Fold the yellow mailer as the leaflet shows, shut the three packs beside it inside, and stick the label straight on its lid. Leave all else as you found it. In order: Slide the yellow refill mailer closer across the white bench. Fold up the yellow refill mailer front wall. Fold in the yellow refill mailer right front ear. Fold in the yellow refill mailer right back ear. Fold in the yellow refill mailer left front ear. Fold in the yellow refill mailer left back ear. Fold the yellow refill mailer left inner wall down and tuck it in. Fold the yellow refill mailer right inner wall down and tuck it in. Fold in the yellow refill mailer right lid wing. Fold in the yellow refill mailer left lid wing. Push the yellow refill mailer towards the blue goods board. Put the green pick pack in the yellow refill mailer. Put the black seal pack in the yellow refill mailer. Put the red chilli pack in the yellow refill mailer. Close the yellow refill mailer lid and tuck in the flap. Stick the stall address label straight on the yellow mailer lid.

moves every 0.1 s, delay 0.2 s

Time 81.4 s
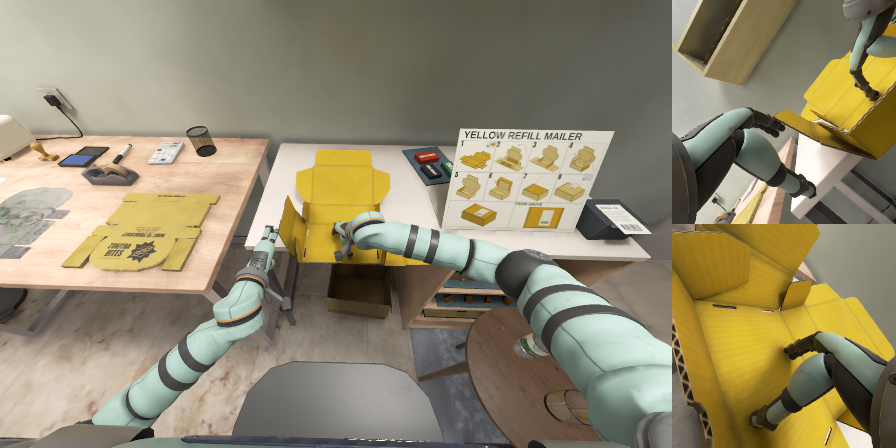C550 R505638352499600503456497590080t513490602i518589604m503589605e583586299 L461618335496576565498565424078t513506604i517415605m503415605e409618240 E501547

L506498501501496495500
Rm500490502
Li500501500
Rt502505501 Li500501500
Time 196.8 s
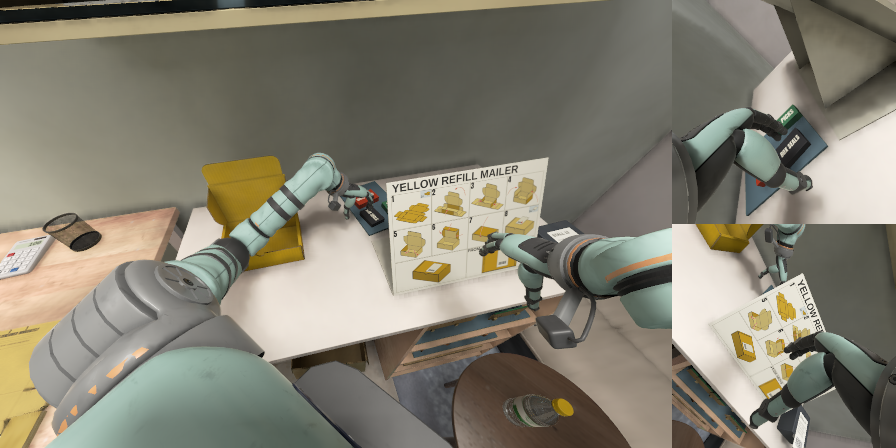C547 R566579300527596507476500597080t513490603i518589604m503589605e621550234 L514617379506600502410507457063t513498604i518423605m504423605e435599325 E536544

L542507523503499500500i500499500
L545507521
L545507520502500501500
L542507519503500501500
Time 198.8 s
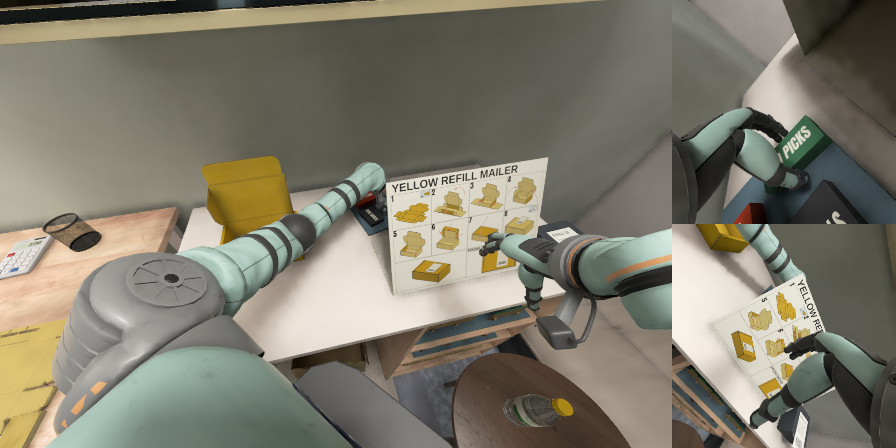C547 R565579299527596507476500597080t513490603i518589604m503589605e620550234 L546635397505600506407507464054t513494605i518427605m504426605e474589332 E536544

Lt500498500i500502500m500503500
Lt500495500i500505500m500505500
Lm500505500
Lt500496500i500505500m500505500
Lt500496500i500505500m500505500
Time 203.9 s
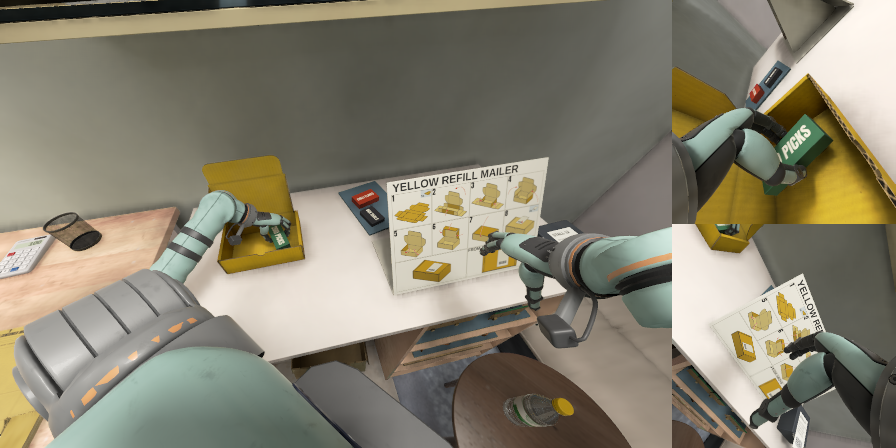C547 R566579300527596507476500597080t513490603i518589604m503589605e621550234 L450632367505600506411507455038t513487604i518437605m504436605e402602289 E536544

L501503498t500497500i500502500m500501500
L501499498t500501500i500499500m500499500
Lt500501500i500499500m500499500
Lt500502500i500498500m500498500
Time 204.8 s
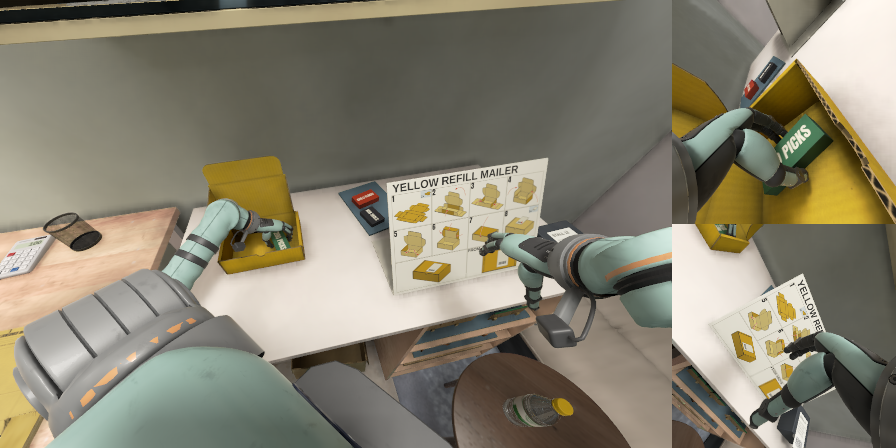C547 R566579300527596507476500597080t513490603i518589604m503589605e621550234 L450637367505600506411507455049t513492604i518431605m504431605e404605288 E536544

L500495498
L500480498
L500463497
L501457495
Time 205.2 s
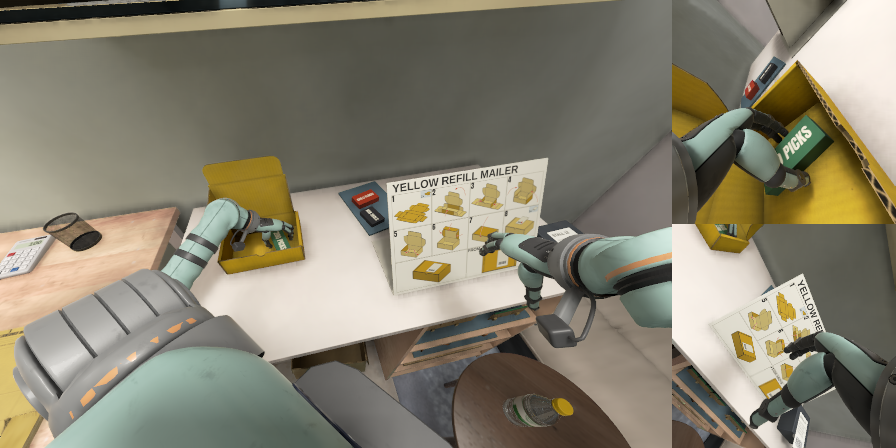C547 R566579300527596507476500597080t513490603i518589604m503589605e621550234 L450635366505600506411507455055t513495604i518427605m504427605e403605288 E536544

L504459491501500500500e487483506
L518469480503500503500e492491501
L534480472504500505500e497496502
L546490484503500504500e508501517
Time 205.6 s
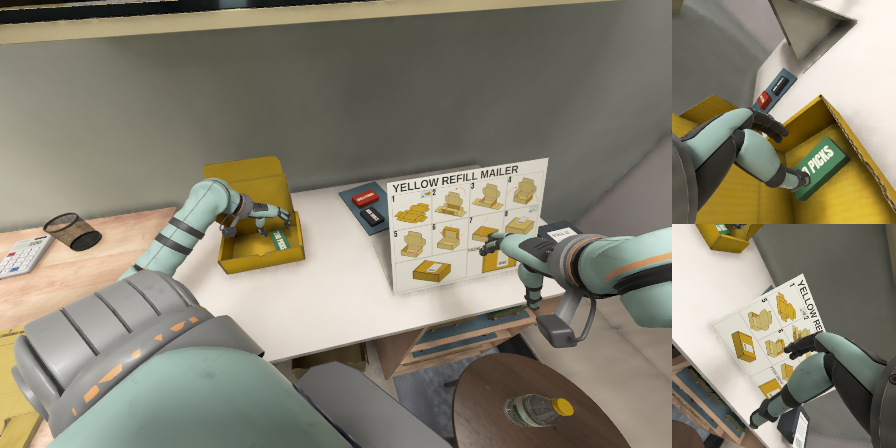C547 R566579300527596507476500597080t513490603i518589604m503589605e621550234 L452618364503600508411507455055t513495604i518427605m504427605e397597290 E536544

L553496500e521505533
L557498509e530507540
L557499512t500501500i500498500m500498500e536508541
L553500515e539508537
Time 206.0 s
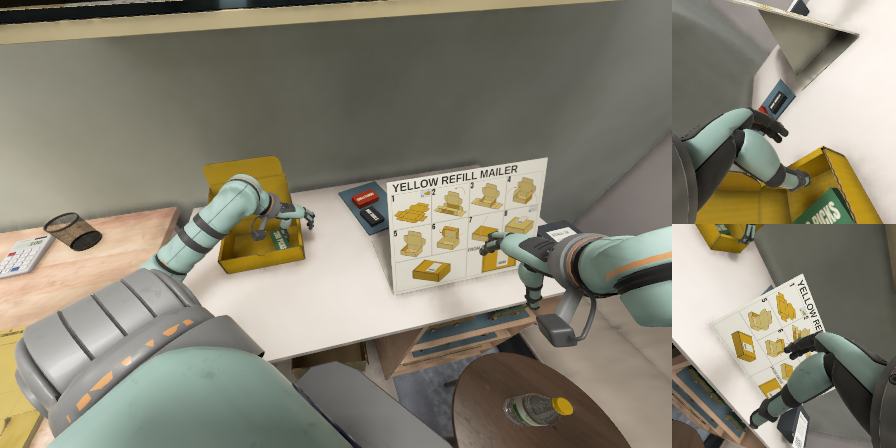C547 R566579300527596507476500597080t513490603i518589604m503589605e621550234 L473615360498599511411503455055t513495604i518427605m504427605e400597298 E536544

L549501517501500500500t500502500i500498500m500498500e541508532
L546504521502500501500i500498500e544507527
L544507525503499501500t500503500i500498500m500498500e545507523
L542508528503499501500i500498500m500498500e545505520
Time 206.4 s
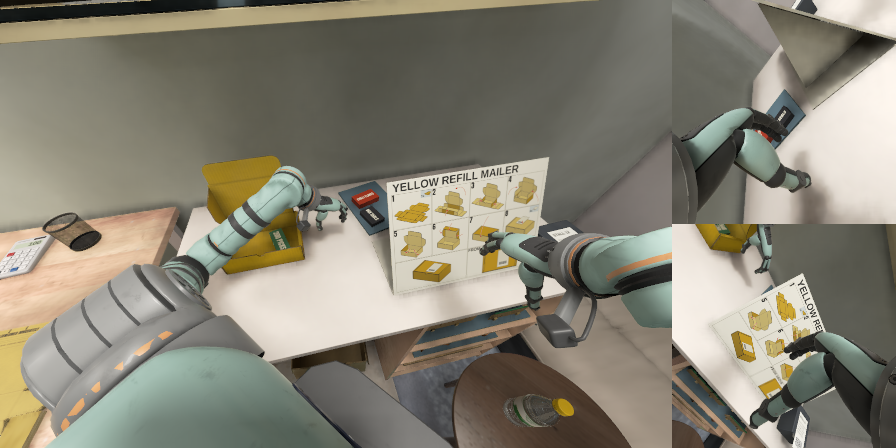C547 R566579300527596507476500597080t513490603i518589604m503589605e621550234 L495616367497599511411503454058t513496604i518425605m504425605e416600313 E536544

L539510530503499502500i500498500m500498500e545502518
L537510531504499502500t500503500i500496500m500496500
L536510530504499502500t500503500m500497500
L533509527504499502500
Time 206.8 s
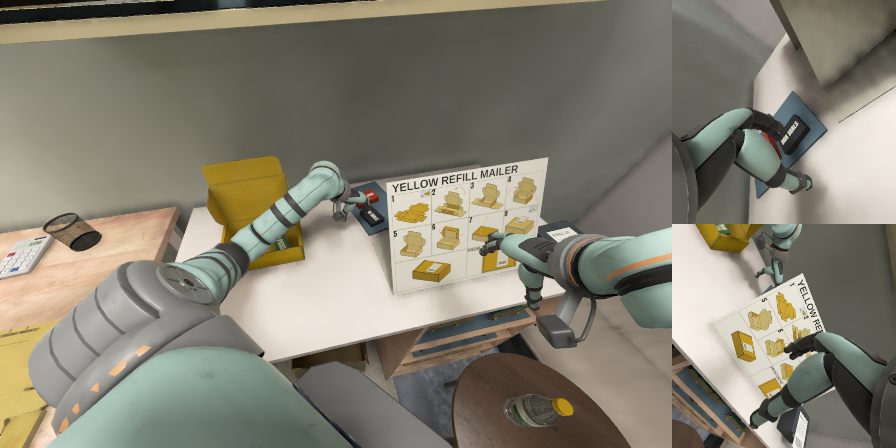C547 R566579300527596507476500597080t513490603i518589604m503589605e621550234 L512621380494599515412502453063t513498604i518423605m503423605e435601323 E536544

L529508523503499501500
L518504513
hold
L500499499501500500500
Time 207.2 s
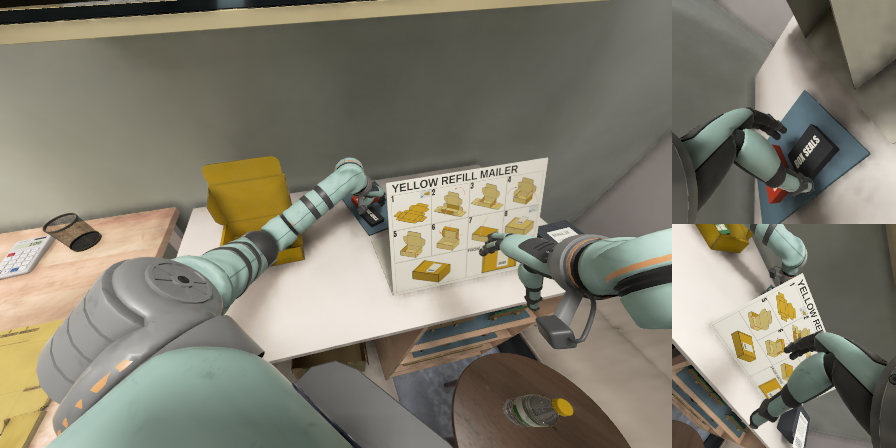C547 R566579300527596507476500597080t513490603i518589604m503589605e620550234 L526625391491598518413501451068t513501604i518420605m503420605e451598329 E536544

L499499499
L499501499t500501500i500499500m500498500
L500508499500499500500
L500515499500498500500t500499500i500501500m500501500
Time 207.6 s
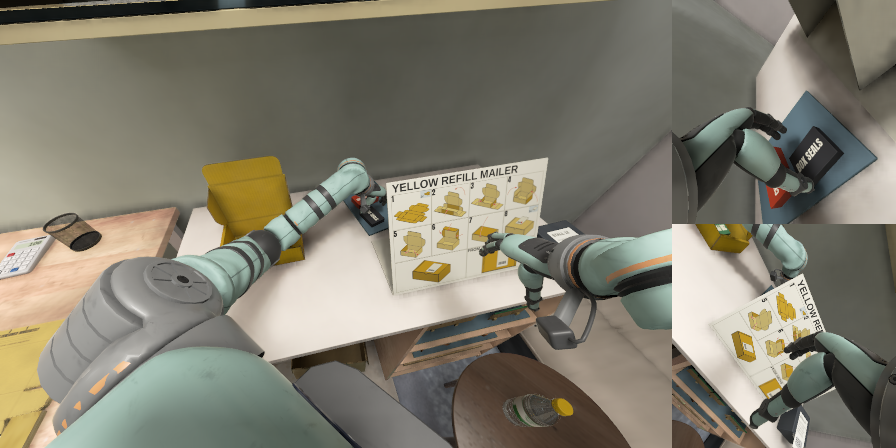C547 R566579300527596507476500597080t513490603i518589604m503589605e621550234 L526625392491598519413502451069t513501604i518420605m503420605e453598329 E536544

L500517499500498500500t500499500m500501500
L500515498t500498500i500502500m500502500
L499513498t500496500i500502500
L499511499t500492501i500504501m500503500
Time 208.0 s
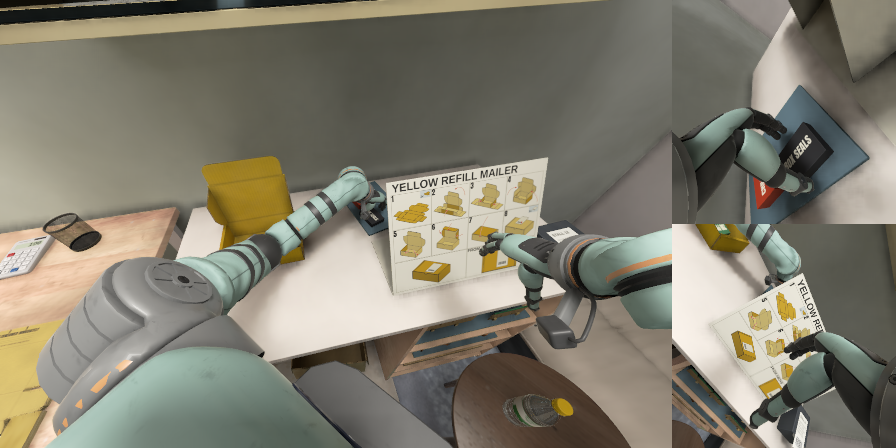C547 R566579300527596507476500597080t513490603i518589604m503589605e620550234 L526632391491598519414502449068t513501604i518421605m503420605e453600327 E536544

L500506499t499500500i500501500m500501500
Lt500502500
hold
Lt500499500i500501500m500503500
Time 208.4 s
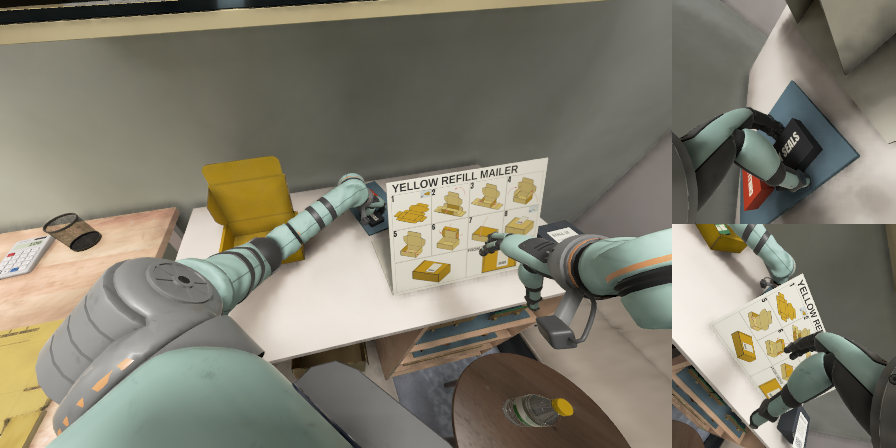C547 R566579300527596507476500597080t513490603i518589604m503589605e620550234 L526636391491598519414502449062t513497605i518423606m503422605e454601326 E536544

Lt500496500i500504500m500505500
hold
Lt500496500i500504500m500505500
Lt500496500i500504500m500505500
Li500504500m500505500
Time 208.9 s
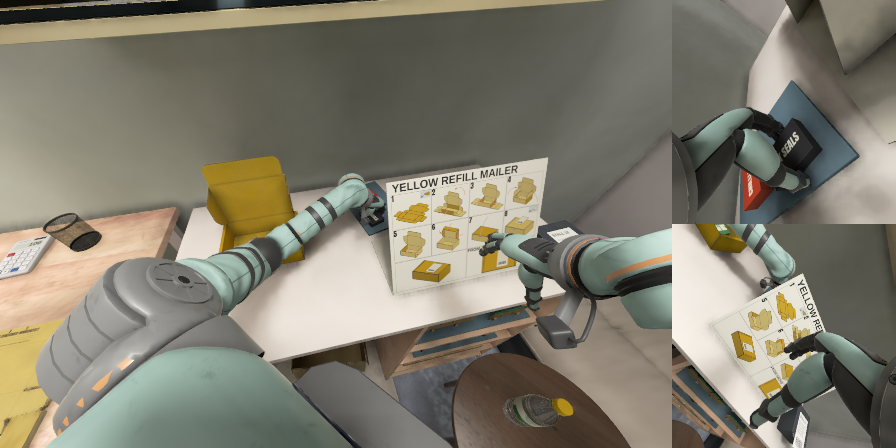C547 R566579300527596507476500597080t513490603i518589604m503589605e620550234 L526636391491598519414502449058t513496605i518426606m504426605e454601326 E536544

Lt500497500i500504500m500505500
Lt500501500i500504500m500499500
Lt500497500i500501500m500501500
Lt500492500i500503500m500502500
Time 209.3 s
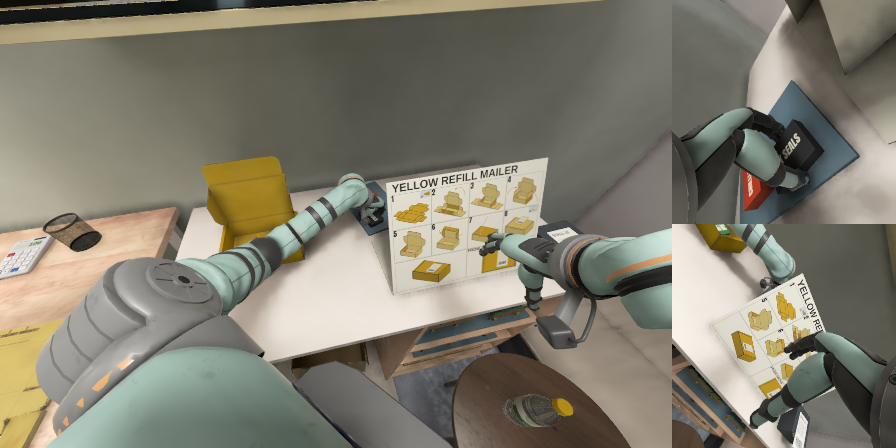C547 R566579300527596507476500597080t513490603i518589604m503589605e620550234 L526636391491598519414502449052t513494605i518430606m504430606e454601326 E536544

Lt500487499i499505499m500504499
Lt500489499
Lt501489499i500507499m500505499
Lm500506499
Li500507500
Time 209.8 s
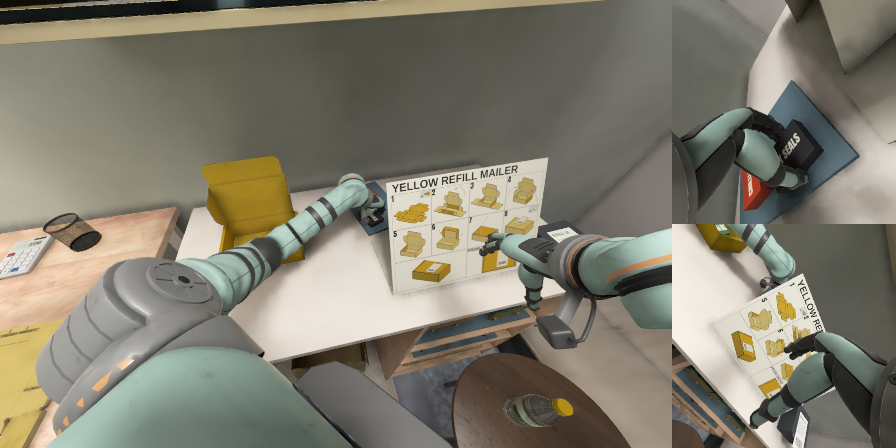C547 R566579300527596507476500597080t513490603i518589604m503589605e620550234 L526636391491598519414502449050t513492605i517430605m503430605e454601326 E536544

L499495499t500489499
L499491499
L500486499
L500481499
L500476499
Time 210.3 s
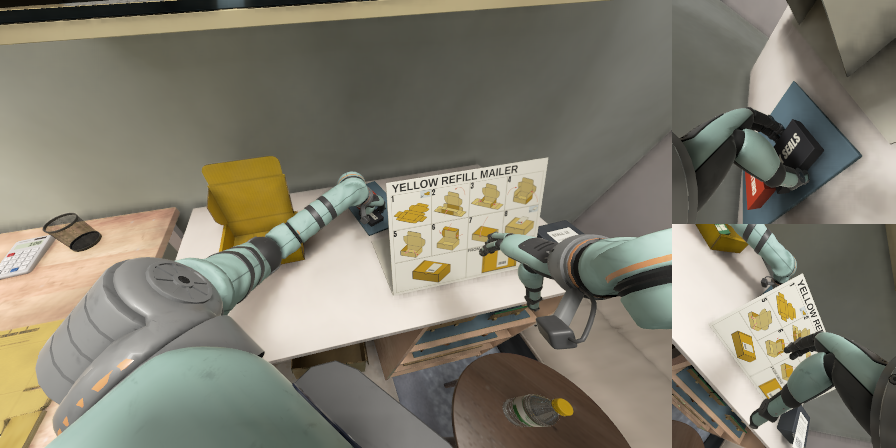C547 R566579300527596507476500597080t513490603i518589604m503589605e620550234 L526634391491598519414502449049t513492604i518431605m503431605e453601326 E536544

L500475499
L500483499
hold
hold
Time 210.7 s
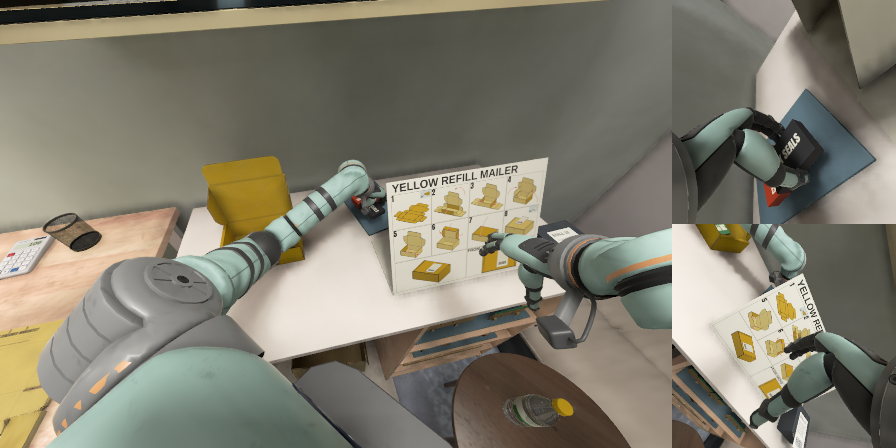C547 R566579300527596507476500597080t513490603i518589604m503589605e620550234 L526625392491598519414502449049t513492604i518431605m503431605e453599329 E536544

hold
L486489486
L472481474
L464479469e465508488
L461481467
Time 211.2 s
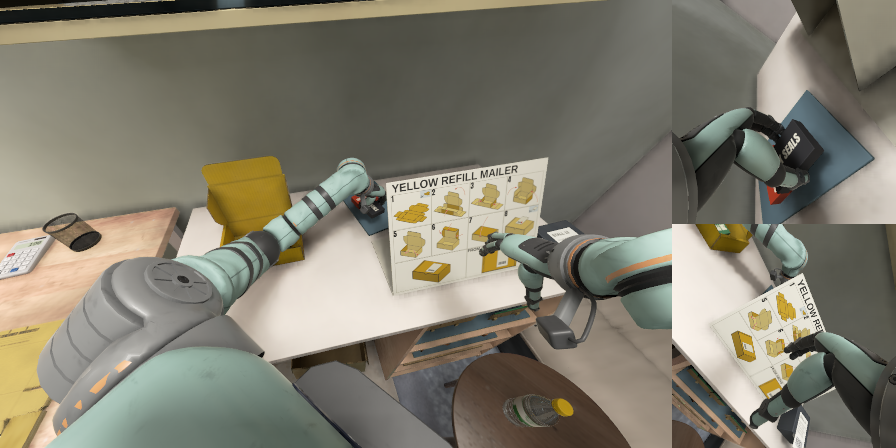C547 R565579299527596507476500597080t513490603i518589604m503589605e620550233 L524623389491598519414502449049t513492604i518431605m503431605e450599328 E536544

L460486464
L458491462
L455494465e455501475
L452495470e455498471
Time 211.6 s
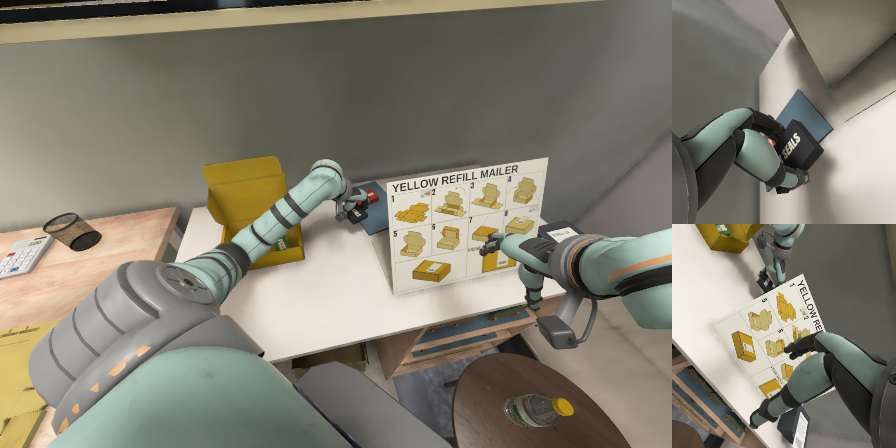C547 R566579300527596507476500597080t513490603i518589604m503589605e621550234 L508616375491598519414503449049t513492604i518431605m503431605e433602322 E536544

L449497476496504499500e453492470
L446499481493508497500e454487468
L444499485492508497500e458486467
L443498488494507498500e464486466
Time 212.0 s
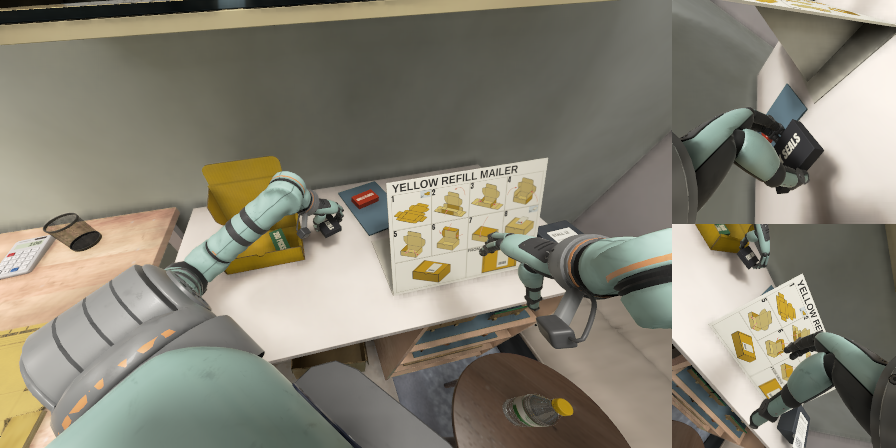C547 R566579300527596507476500597080t513490603i518589604m503589605e621550234 L487615363493598518413502452049t513492604i518431605m503431605e413601309 E536544

L439499493498503499500e470489463
L434499498502498501500e476492461
L432500504505495503500e483495464
L435500508506494504500e490498470
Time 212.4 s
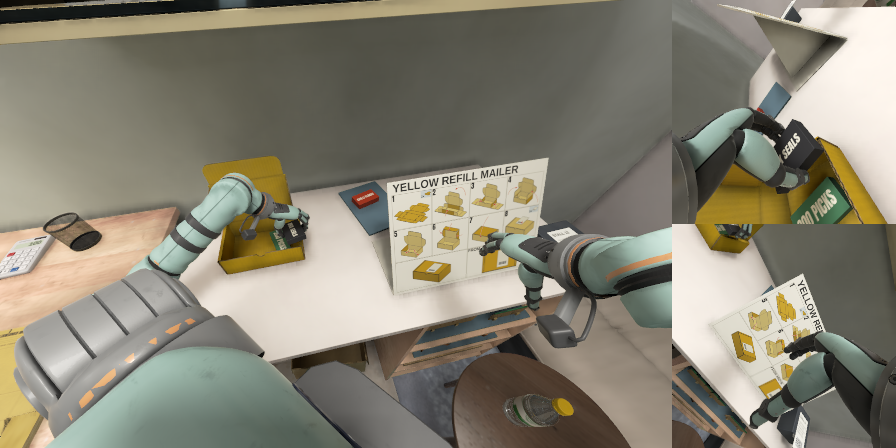C547 R566579300527596507476500597080t513490603i518589604m503589605e621550234 L462615358498599511408503460049t513492604i518431605m503431605e397595293 E536544

L449501508505494504500e496500480
L466504507504495503500e500503489
L482513505e505508493
L494522502e510513494
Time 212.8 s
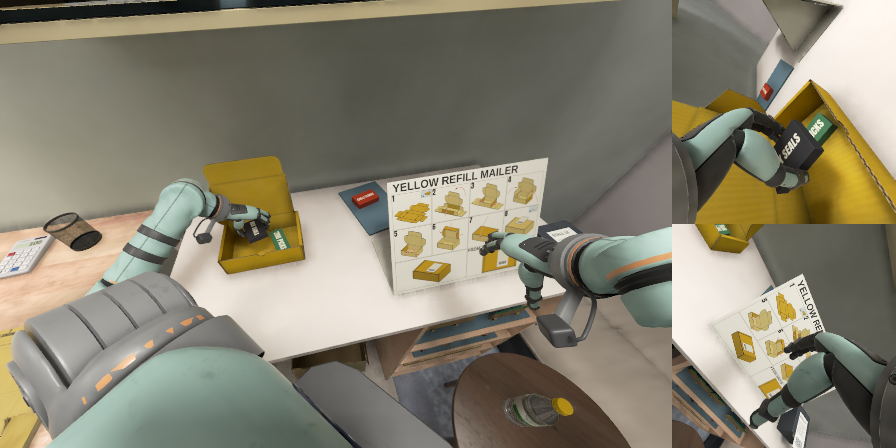C547 R566579300527596507476500597080t513490603i518589604m503589605e621550234 L436616361494598518412503453049t513492604i518431605m503431605e392595281 E536544

L500531500e514518493
L500536499e517520493
L500529499t499489499m500504499
L500520499
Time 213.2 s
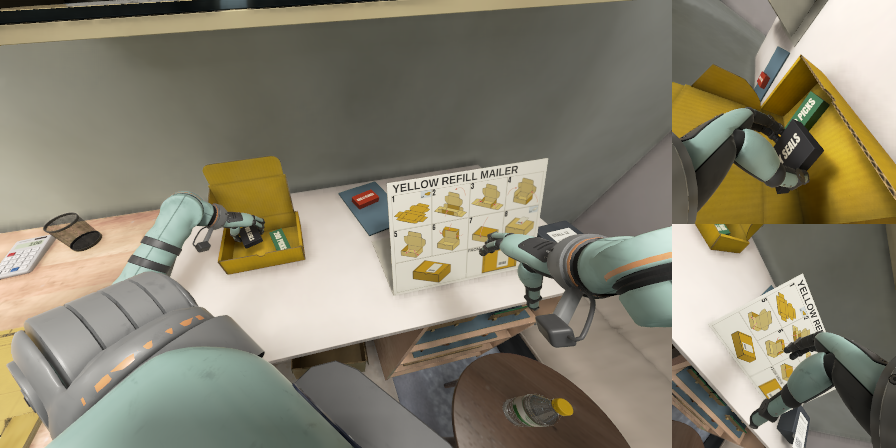C547 R566579300527596507476500597080t513490603i518589604m503589605e621550234 L431626363492598519413502451049t513492604i518431605m503431605e396600277 E536544

L501513499
L501507499t500492500i500505500m500504500
L500502499t500497500i500502500m500501500
Lt500501500i500499500m500499500
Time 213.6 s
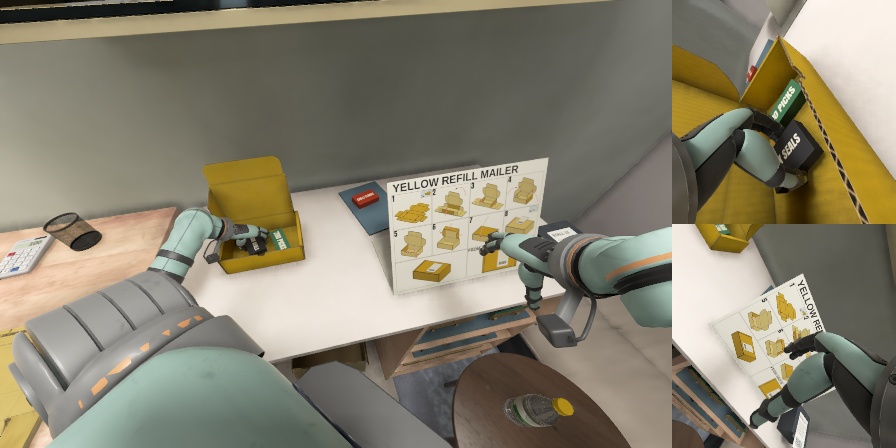C547 R566579300527596507476500597080t513490603i518589604m503589605e621550234 L431636363492598519413502451049t512492604i518431605m503430605e401605275 E536544

L500498498t501501500
Lt501502500i500498500m500498500
Lt500502500i500497500m500498500
L500498499t500505500i500494500m500494500
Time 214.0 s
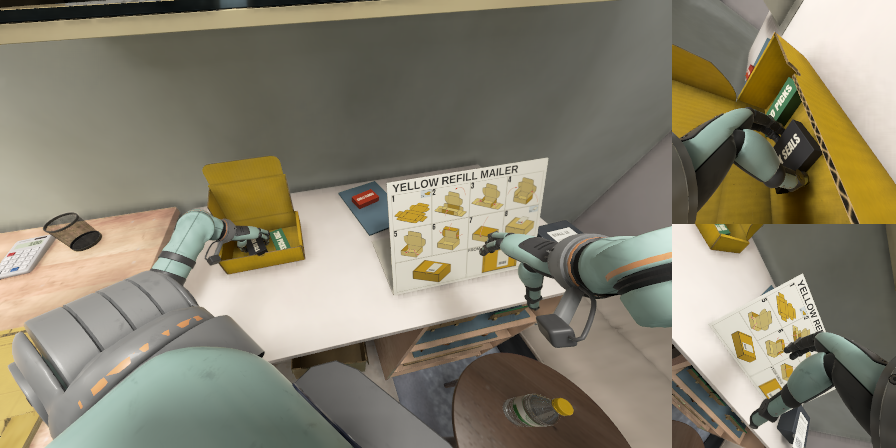C547 R566579300527596507476500597080t513490603i518589604m503589605e621550234 L431638363492598519413502451053t512494604i518429605m503429605e401606275 E536544

Lt500505500i500494500m500494500
hold
hold
L500495498
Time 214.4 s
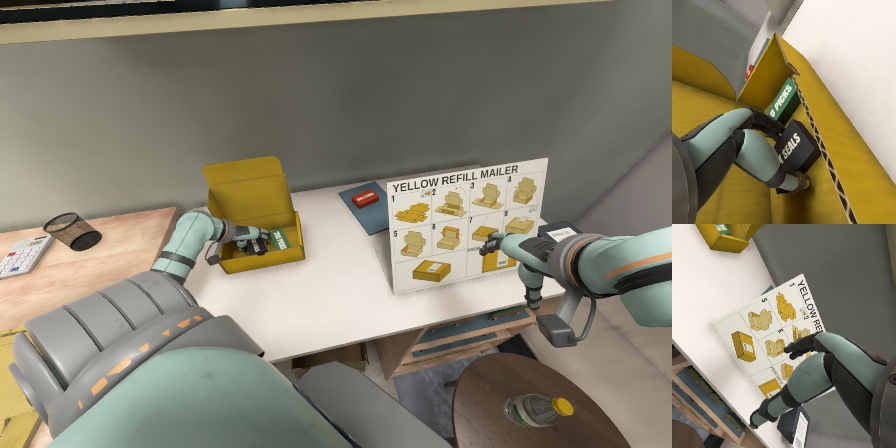C547 R566579300527596507476500597080t513490603i518589604m503589605e621550234 L431638363492598519413502451062t512498604i518424605m503424605e401606275 E536544

L500479497m500499500
L501462496e485485505
L502456495e483481507
L503458494t500499500e483479507
